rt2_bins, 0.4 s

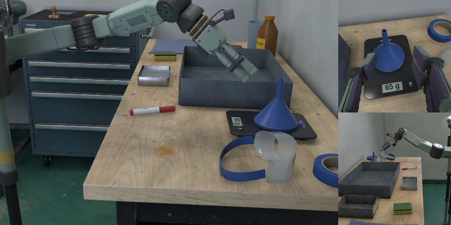R 110 -796 169, -12 -78 -61, -99 16 -1, 60. Camera -896 -634 439, 93 3 -37, 4 -100 3

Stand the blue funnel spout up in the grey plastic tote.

0 132 108 120 123 130 132 128
